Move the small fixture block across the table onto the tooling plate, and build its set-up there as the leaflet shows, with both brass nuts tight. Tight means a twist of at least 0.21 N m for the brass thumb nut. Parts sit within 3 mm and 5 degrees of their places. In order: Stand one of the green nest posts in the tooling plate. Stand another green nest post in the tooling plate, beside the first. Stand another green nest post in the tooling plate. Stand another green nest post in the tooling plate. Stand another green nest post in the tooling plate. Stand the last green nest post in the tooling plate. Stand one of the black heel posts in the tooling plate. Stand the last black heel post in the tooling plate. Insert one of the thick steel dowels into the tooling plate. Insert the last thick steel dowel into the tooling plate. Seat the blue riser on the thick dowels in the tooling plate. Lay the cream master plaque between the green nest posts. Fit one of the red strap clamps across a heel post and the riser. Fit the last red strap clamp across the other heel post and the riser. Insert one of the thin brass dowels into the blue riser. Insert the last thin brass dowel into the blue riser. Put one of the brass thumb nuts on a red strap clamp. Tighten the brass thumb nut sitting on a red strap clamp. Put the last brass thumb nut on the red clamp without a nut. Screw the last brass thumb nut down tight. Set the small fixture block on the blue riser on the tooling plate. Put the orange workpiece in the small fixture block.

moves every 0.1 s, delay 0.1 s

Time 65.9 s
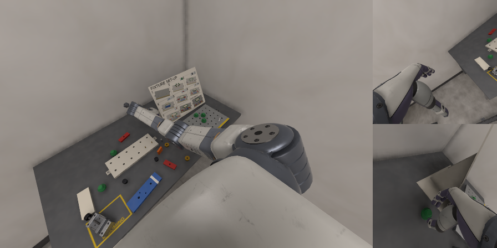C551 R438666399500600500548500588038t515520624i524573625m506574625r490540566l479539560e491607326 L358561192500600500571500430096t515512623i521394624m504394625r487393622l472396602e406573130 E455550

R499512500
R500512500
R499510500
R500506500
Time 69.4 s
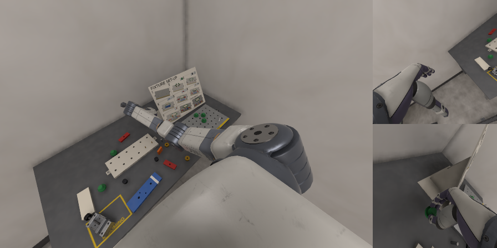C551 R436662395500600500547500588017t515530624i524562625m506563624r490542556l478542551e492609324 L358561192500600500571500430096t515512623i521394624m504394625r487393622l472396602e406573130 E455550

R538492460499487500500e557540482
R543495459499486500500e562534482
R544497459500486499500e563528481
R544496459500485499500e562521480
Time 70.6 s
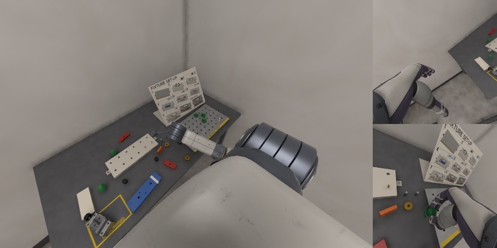C551 R483655355500600500489500599017t515530624i524562625m506563624r490542556l478542551e563628305 L358560192500600500571500430096t515512623i521394624m504394625r487393622l472396602e406573130 E455550

R527500534500480501500
R522500545500481501500
R518501553501481501500
R514501557501482501500
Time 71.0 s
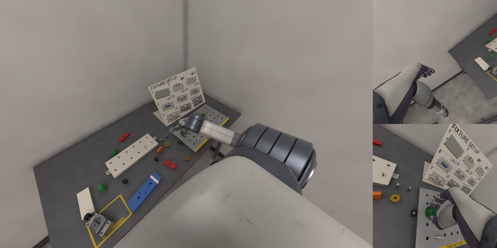C551 R493655364499600500465499593017t515530624i524562625m506563624r490542556l478542551e581615311 L358560192500600500571500430096t515512623i521394624m504394625r487393622l472396602e406573130 E455550

R512502559501483502500
R511501559501483502500
R512502560501483501500
R511509552501486501500
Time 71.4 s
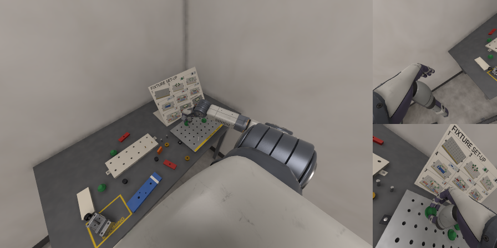C551 R499656389497600501440498580017t515530624i524562625m506563624r490542556l478542551e584603324 L358560192500600500571500430096t515512623i521394624m504394625r487393622l472396602e406573130 E455550

R508521541501489501500
R504528523501493501500
R502526510
R501518501
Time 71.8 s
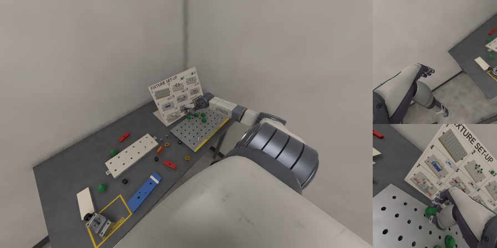C551 R502662406496600501428496570017t515530624i524562625m506563624r490542556l478542551e579599332 L358560192500600500571500430096t515512623i521394624m504394625r487393622l472396602e406573130 E455550

hold
hold
hold
hold
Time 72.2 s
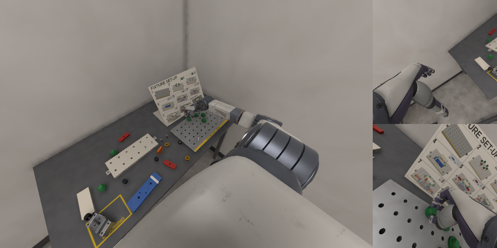C551 R503666406496600502428496569017t515530624i524562625m506563624r490542556l478542551e578601331 L358560192500600500571500430096t515512623i521394624m504394625r487393622l472396602e406573130 E455550

Rt502509498i499494499m500496499
hold
hold
hold
R499503500
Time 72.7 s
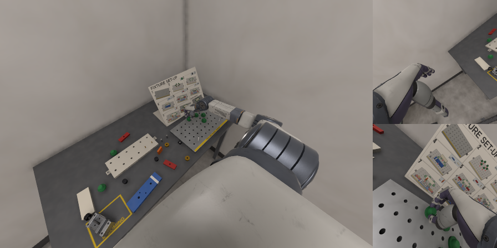C551 R503666406496600502428496569017t515530624i524562626m506562625r490542556l478542551e578601331 L358560192500600500571500430096t515512623i521394624m504394625r487393622l472396602e406573130 E455550

R499506500
R499507499
R500506500
hold
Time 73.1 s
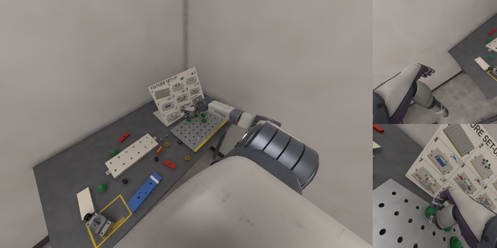C551 R502668406496600502428496569017t516530624i524562626m506562625r490542556l478542551e577602331 L358560192500600500571500430096t515512623i521394624m504394625r487393622l472396602e406573130 E455550

R500501500
hold
hold
hold
R500503500
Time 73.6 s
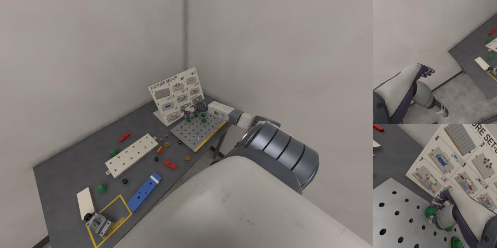C551 R502669406496600502428496569017t516530624i524562626m506562625r490542556l478542551e577603331 L358560192500600500571500430096t515512623i521394624m504394625r487393622l472396602e406573130 E455550

R500506500
R500508500
R500507500t501507498i499495498m500498499
Rt500502500i500498500m500499500
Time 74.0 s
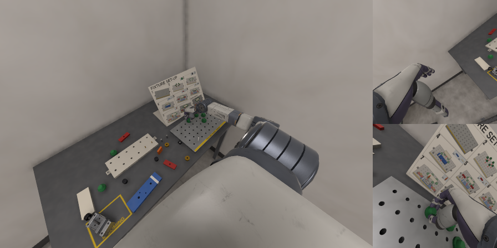C551 R502671406496600502428496569017t516530624i524562626m506562625r490542556l478542551e576603331 L358560192500600500571500430096t515512623i521394624m504394625r487393622l472396602e406573130 E455550

Rt500499500i500501500m500501500
Rt500497500i500504500m500503500
Rt500495500i500506500m500505500
hold
hold
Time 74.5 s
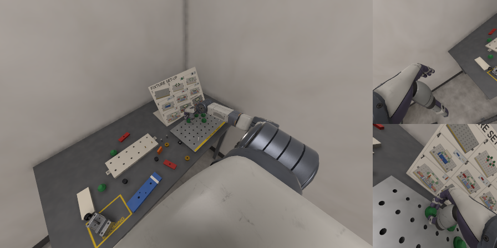C551 R502671406496600502428496569023t515527624i524566626m506565625r490542556l478542551e576604331 L358560192500600500571500430096t515512623i521394624m504394625r487393622l472396602e406573130 E455550

hold
hold
Rt500501500m500502500
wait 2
R500493500
R499485499t500496500i500506500m500504501r500499502l500499501
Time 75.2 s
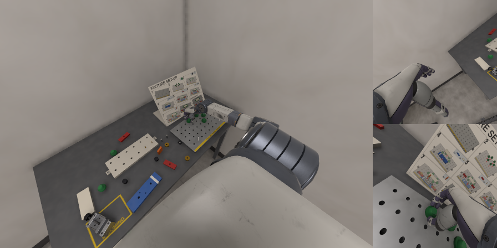C551 R502672406496600502428496569029t515525624i524568626m506569624r490542556l478542551e576604330 L358560192500600500571500430096t515512623i521394624m504394625r487393622l472396602e406573130 E455550

R495477495500499500500i500505500r500497503l501498505
R488476488500497500500r500499506l500499503
R476481477500494499500r500499504l501498504
R465489466500491499500t500499500m500501500r500500503l501498503
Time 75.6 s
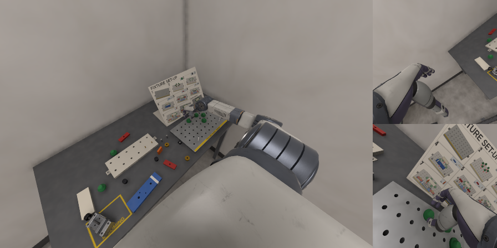C551 R501666405496600502427496569036t515522624i524573626m506572625r490540559l478540554e578601331 L358560192500600500571500430096t515512623i521394624m504394625r487393622l472396602e406573130 E455550

R458494459500489499500r500500502
R458495458500489500500r500500502l500500502
R458496458500489500500r500500502
R459496458499489500500r500500502l500500501
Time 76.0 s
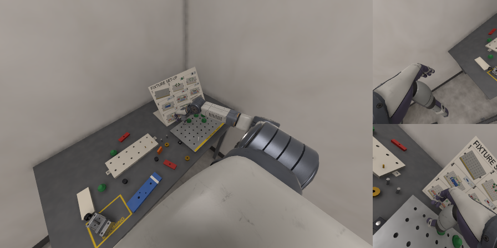C551 R486661390497600502419496558038t515521624i524573626m506573625r490540563l479538558e576604331 L358560192500600500571500430096t515512623i521394624m504394625r487393622l472396602e406573130 E455550

R458495459499489500500r500500502l500500501
R458496459500489499500l500500501
R458497458500489499500
R458497458500489500500
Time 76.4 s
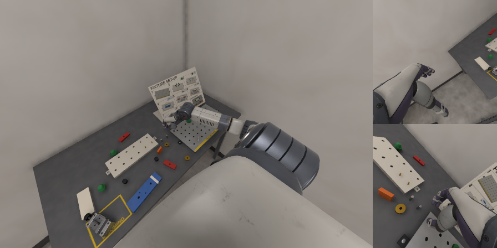C551 R472659375497600501412497547038t515520624i524573626m506573625r490540566l479539559e568609330 L358560192500600500571500430096t515512623i521394624m504394625r487393622l472396602e406573130 E455550

R458497458500489500500
R458497458500488500500
R458497458500488499500
R459498458500489499500
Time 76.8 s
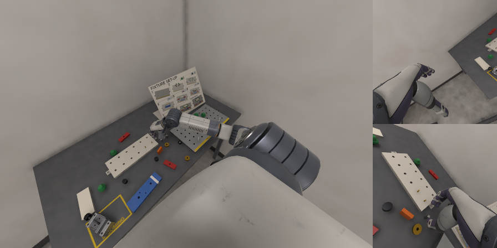C551 R454658357498600501405498531038t515520624i524573626m506573625r490540566l478539559e557615329 L358560192500600500571500430096t515512623i521394624m504394625r487393622l472396602e406573130 E455550

R458498458500489500500
R458499459499489500500
R459499459499489500500
R458500458500489500500
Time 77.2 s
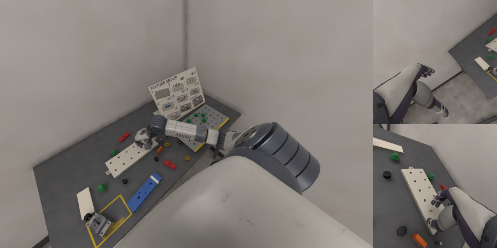C551 R439657342499600501402498519038t515520624i524573626m506573625r490540566l478539559e543620328 L358560192500600500571500430096t515512623i521394624m504394625r487393622l472396602e406573130 E455550

R459500459500490500500
R459500459500489500500
R458500458500489500500
R458501459500489499500
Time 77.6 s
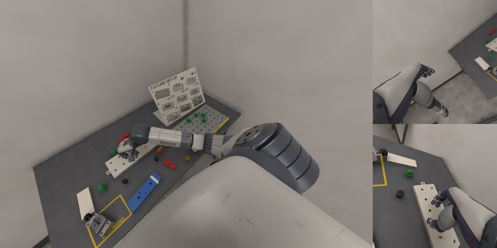C551 R421657324499600500400499502038t515520624i524573626m506573625r490540566l478539559e527623324 L358560192500600500571500430096t515512623i521394624m504394625r487393622l472396602e406573130 E455550

R458501458500489499500
R458500458500489500500
R458501458500489500500
R459502459500490500500
